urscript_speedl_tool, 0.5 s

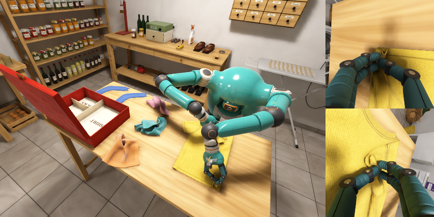R 366 674 626, 71 70 -5, 70 -71 -6, 0, tips 0 -8 145, 12 4 146, -12 3 146. L 278 681 335, 22 84 -49, -80 44 40, 0, tips 0 4 142, 12 -6 144, -12 -7 144. Base. Camera 714, 3 63 78, 100 -5 0

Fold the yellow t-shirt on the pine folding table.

speedl(in_tool([-0.007, 0.021, 0.001, 0.00, 0.00, 0.00]), a=5) # right
rq_move(254) # right
set_thumb([0.000, 0.000, 0.000]) # right
set_index([0.000, 0.000, 0.000]) # right
set_middle([0.000, 0.000, 0.000]) # right
speedl(in_tool([0.001, -0.012, 0.002, 0.00, 0.00, 0.00]), a=5) # left
rq_move(255) # left
set_thumb([0.000, 0.000, 0.000]) # left
set_index([0.000, 0.000, 0.000]) # left
set_middle([0.000, 0.000, 0.000]) # left
set_base([0.000, 0.000, 0.000])
